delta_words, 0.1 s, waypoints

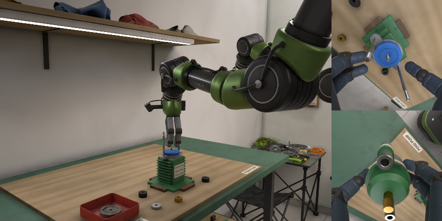R 300 118 1172, 0 100 0, 14 0 -99, 49, tips 0 -33 145, 12 33 146, -12 33 147. L 18 215 913, -1 100 4, -13 -4 99, 56, tips 0 37 135, 12 -36 136, -12 -37 136. Base. Camera 366, 0 12 99, 100 0 0

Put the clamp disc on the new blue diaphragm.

R right 0 ccw 1 close 15t500521494i500481495m500485497 L left 4 up 44 near 19 tipaway 0 open 1t500500501i500500501m500500501 B500499500
